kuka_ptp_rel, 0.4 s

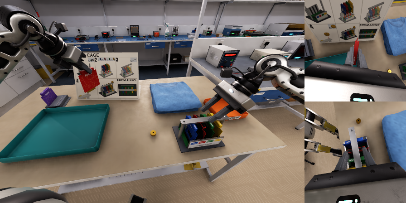R joints 76 43 -67 93 -68 88 -63, 433 -110 156, -23 53 -82, 92 40 0, 44. L joints 42 74 -10 110 -106 92 21, 463 419 255, 58 0 -81, -1 -100 -1, 11. Torso joints 358. Base. Head 16 40. Camera 122 23 440, 74 20 -64, 27 -96 0

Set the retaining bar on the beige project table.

R: PTP_REL {A1 -2.05, A2 0.10, A3 -0.75, A4 0.20, A5 -1.41, A6 -1.76, A7 -1.19}
L: GRIP(0.2)
